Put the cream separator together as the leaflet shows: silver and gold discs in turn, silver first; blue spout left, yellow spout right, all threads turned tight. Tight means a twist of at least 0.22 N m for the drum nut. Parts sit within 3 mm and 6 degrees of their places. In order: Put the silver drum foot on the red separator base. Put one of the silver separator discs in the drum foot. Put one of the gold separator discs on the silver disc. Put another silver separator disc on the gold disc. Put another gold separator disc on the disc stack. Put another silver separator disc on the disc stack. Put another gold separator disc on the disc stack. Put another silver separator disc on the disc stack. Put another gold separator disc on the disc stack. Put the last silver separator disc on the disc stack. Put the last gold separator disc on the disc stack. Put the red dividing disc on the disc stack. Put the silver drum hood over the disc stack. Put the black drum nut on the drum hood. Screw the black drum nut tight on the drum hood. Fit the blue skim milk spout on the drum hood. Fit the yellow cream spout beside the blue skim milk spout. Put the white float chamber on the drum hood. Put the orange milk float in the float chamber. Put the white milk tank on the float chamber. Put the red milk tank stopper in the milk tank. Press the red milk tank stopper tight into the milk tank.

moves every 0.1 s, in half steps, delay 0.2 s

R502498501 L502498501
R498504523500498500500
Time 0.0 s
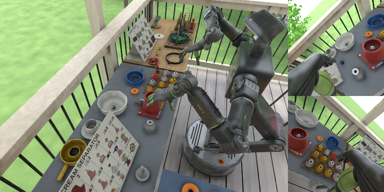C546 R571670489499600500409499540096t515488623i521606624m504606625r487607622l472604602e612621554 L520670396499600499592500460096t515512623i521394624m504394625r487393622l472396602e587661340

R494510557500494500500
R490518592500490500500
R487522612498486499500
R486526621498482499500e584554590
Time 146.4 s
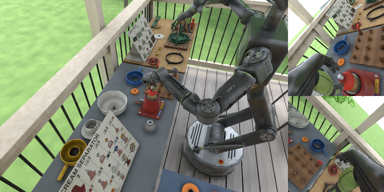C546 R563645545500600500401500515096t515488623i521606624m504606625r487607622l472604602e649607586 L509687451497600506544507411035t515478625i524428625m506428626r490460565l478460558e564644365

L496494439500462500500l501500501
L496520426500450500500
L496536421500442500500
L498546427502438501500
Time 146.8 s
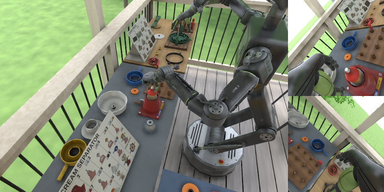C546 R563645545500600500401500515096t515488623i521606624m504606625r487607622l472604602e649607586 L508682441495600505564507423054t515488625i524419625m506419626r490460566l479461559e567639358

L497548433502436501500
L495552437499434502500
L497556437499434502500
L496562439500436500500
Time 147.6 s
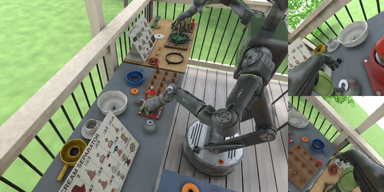C546 R563645545500600500401500515096t515488623i521606624m504606625r487607622l472604602e649607586 L506707412491600500599509506054t515488625i524419625m506419626r490460566l479461560e577643351

L501516494
hold
hold
L502496501
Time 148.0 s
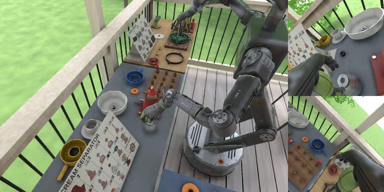C546 R563645545500600500401500515096t515488623i521606624m504606625r487607622l472604602e649607586 L505715408492600498598509519054t515488625i524419625m506419626r490460566l479461560e576647353

hold
hold
L501496503
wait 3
L503512497502500501500
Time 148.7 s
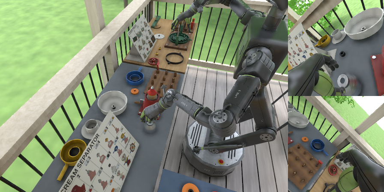C546 R563645545500600500401500515096t515488623i521606624m504606625r487607622l472604602e649607586 L505714408492600498598509519054t515488625i524419625m506419626r490460566l479461560e576647353

L506526496
L505532498
L504530500
L503522499
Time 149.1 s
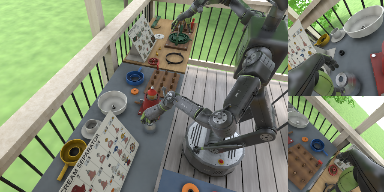C546 R563645545500600500401500515096t515488623i521606624m504606625r487607622l472604602e649607586 L506718408491600499598509519054t515488625i524419625m506419626r490460566l479461560e577648353

L502510501
L502504501
hold
hold
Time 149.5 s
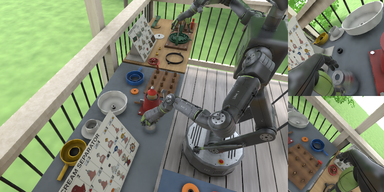C546 R563645545500600500401500515096t515488623i521606624m504606625r487607622l472604602e649607586 L506723408491600499598509519054t515488625i524419625m506419626r490460566l479461560e577651354

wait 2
Lt500494500i500505500m500505500
hold
Lt500494500i500505500m500506500
Lt500495500i500505500m500506500
Li500505500m500506500
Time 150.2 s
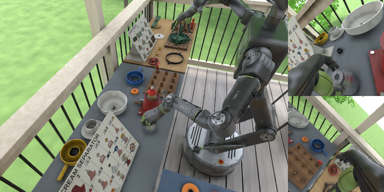C546 R563645545500600500401500515096t515488623i521606624m504606625r487607622l472604602e649607586 L506723408491600498598509519047t515484625i524422625m506422626r490460566l479461560e577651354

Lt500501500i500505500m500506500
Li500505500m500506500
Li500505500m500501500
Li500506500
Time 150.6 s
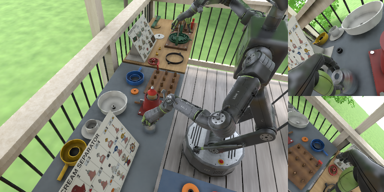C546 R563645545500600500401500515096t515488623i521606624m504606625r487607622l472604602e649607586 L506723408491600498598509519038t515481625i524428626m506429626r490460566l479461560e577651354

Lt500497500i500501500m500502499
Lt501492499i499502499m500505499r500500499l500500499
Lt501491499r500500497l500500497
Lt501491499i499503499m500504499
Li500504499m500505498r500500497
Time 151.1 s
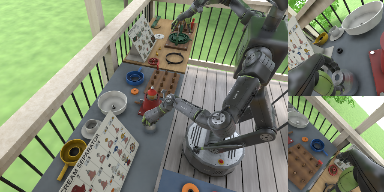C546 R563645545500600500401500515096t515488623i521606624m504606625r487607622l472604602e649607586 L506723408491600498598509519036t515483625i524431626m506432625r490460566l479461560e577651354

Lt500492499r500500497l501500498
Lr500500497l501499498
Lr500500497l500499498
L504492502r500500497l500500498
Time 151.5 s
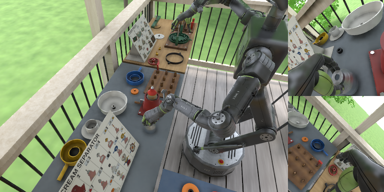C546 R563645545500600500401500515096t515488623i521606624m504606625r487607622l472604602e649607586 L506723408492600498598509519034t515481625i524431625m506432625r490460562l479460556e577651354

L503462503499502502500l500500498
L501426512499506502500
L500394529501510503500t501491498i499504499r500499498l500499498
L502378549500516500500
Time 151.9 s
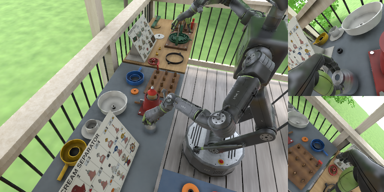C546 R563645545500600500401500515096t515488623i521606624m504606625r487607622l472604602e649607586 L506720408491600498598509519034t515481625i524432625m506433625r491460559l479460554e577650354

L502374564500520500500t500490498
L504378574500520500500t500489498i499505499m500506498r499499499l500499499e465482524
L503382580500520500500
L502390580500518500500r499499499
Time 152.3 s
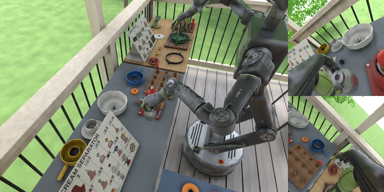C546 R563644545500600500401500515096t515488623i521606624m504606625r487607622l472604602e649607586 L506696417491600499599509508034t515481624i524432625m506432625r491459557l479459552e574644353

L504410570500514500500r500498499
L503432552500510500500
L503462528
hold
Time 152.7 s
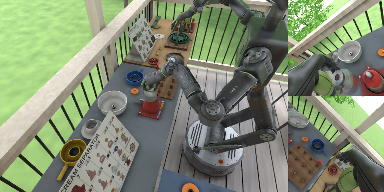C546 R563645545500600500401500515096t515488623i521606624m504606625r487607622l472604602e649607586 L506673434491600500599509495033t515481624i524432625m507433625r490458556l478458551e565642362

hold
hold
hold
hold
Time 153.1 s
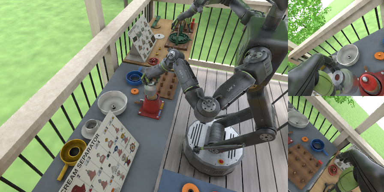C546 R563645545500600500401500515096t515488623i521606624m504606625r487607622l472604602e649607586 L507669437491600501599509493033t515481624i524432625m507433625r490457556l478458551e562642365

hold
L503498499
hold
L503498499
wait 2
L508496526
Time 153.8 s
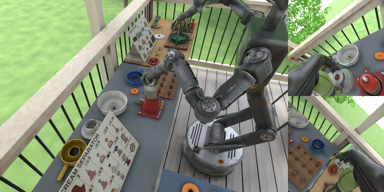C546 R563645545500600500401500515096t515488623i521606624m504606625r487607622l472604602e649607586 L507669437491600501599509493033t515481624i524432625m507433625r490457556l478458551e562642365

L513496550499500497500
L514496557
L512498547499500497500
L510500535
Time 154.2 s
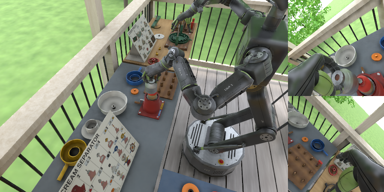C546 R563645545500600500401500515096t515488623i521606624m504606625r487607622l472604602e649607586 L508669444492600501599508493033t515481624i524432625m507433625r490457556l478458551e560643370

L509504524
L506520511e498504510
L503538503
L503554499
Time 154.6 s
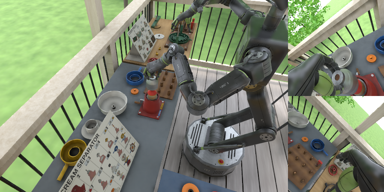C546 R563645545500600500401500515096t515488623i521606624m504606625r487607622l472604602e649607586 L510671451493600500600507493033t515481624i524432625m507433625r490457556l478458551e556645377

L503564497
L501554498
L501534498
L503516499
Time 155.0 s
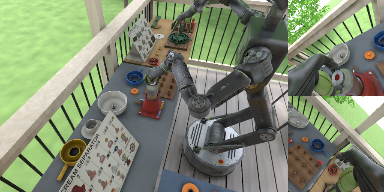C546 R563645545500600500401500515096t515488623i521606624m504606625r487607622l472604602e649607586 L510683451493600500600507493033t515481624i524432625m507433625r490457556l478458551e558649376

hold
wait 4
L503494499
hold
hold
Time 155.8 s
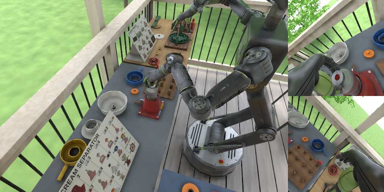C546 R563645545500600500401500515096t515488623i521606624m504606625r487607622l472604602e649607586 L510687451493600500600507493033t515481624i524432625m507433625r490457556l478458551e560651376

hold
L502498501499500497500
L502500501
L502502501
L502506501
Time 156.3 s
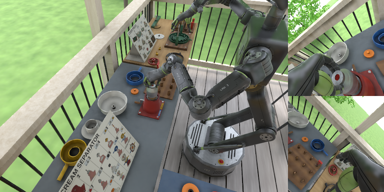C546 R563645545500600500401500515096t515488623i521606624m504606625r487607622l472604602e649607586 L510686451494600500600506493033t515481624i524432625m507433625r490457556l478458551e560651376

L502508501
L501508498
L501506498
L503506499
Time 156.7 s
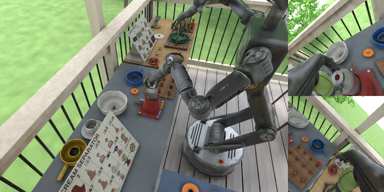C546 R563645545500600500401500515096t515488623i521606624m504606625r487607622l472604602e649607586 L510688451494600500600506493033t515481624i524432625m507433625r490457556l478458551e560652376

L503506499
L503506499
L503508499
L503508499
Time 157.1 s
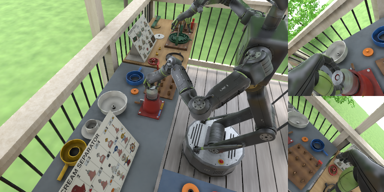C546 R563645545500600500401500515096t515488623i521606624m504606625r487607622l472604602e649607586 L510690451494600500600506493033t515481624i524432625m507433625r490457556l478458551e560653376

L502506501
L502506501
L503508499
L501508498
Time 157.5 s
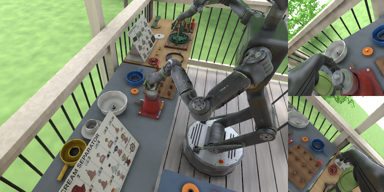C546 R563645545500600500401500515096t515488623i521606624m504606625r487607622l472604602e649607586 L510692451494600500600506493033t515481624i524432625m507433625r490457556l478458551e561653376

L503496499
L503496499
hold
Lt502489498m499506498
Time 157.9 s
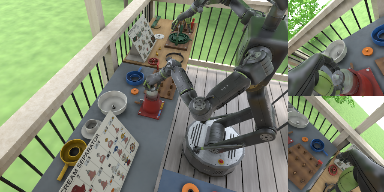C546 R563644545500600500401500515096t515488623i521606624m504606625r487607622l472604602e649607586 L510693451494600500600506493033t515481624i524432625m507433625r490457556l478458551e561654376

hold
hold
Lt501491499i500504499m500505498
L501498498t500497500i500501500m500502500
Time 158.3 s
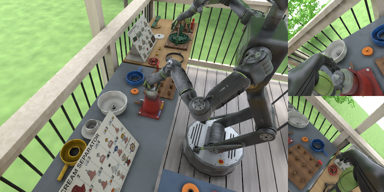C546 R563645545500600500401500515096t515488623i521606624m504606625r487607622l472604602e649607586 L510693451494600500600506493033t515481624i524432625m506433625r490457556l478458551e561654376

Lt499501500i500499500m500499500
Lt499503500i500497500m500497500
Lt500505500i500495500m500495500
Lt500507500i500490500m500488500r500501502l500500502
Lt500504500m500490500r500502506l501502505
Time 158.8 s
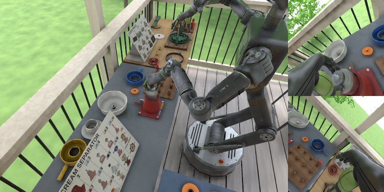C546 R563645545500600500401500515096t515488623i521606624m504606625r487607622l472604602e649607586 L510693451494600500600506493037t515482624i524430625m506432625r490457556l478458551e561654376

Lt499500500r500501504l500502503
L503494499t500498500r500503504l501502505
L503472499r500502504l500501504
L503444499t500494500i500505500m500505500r500501505l501501504
